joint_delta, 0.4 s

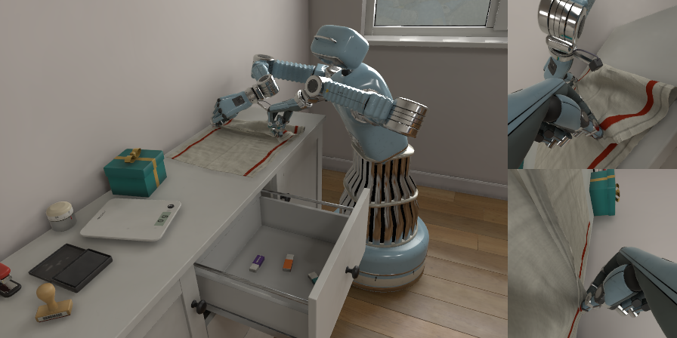R joints 121 51 -76 115 -143 89 -140, 696 -6 260, 42 -58 -70, 84 54 6, 0, tips 17 76 127, 18 91 127, 7 71 67, -10 65 58, -22 62 51. L joints -32 104 83 138 99 -50 12, 485 155 261, 13 13 -98, -67 74 0, 0, tips 19 -81 126, 18 -96 128, 7 -70 72, -9 -64 58, -22 -62 51. Torso joints 93. Camera 699 1405 806, -8 -88 -48, -99 13 -7

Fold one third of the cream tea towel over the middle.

R512449460440481490444500t500513495i502487495m500498499r500500500l501499500 L489495478491447493553500t498486494i503518494m500501496r500500500l501500500
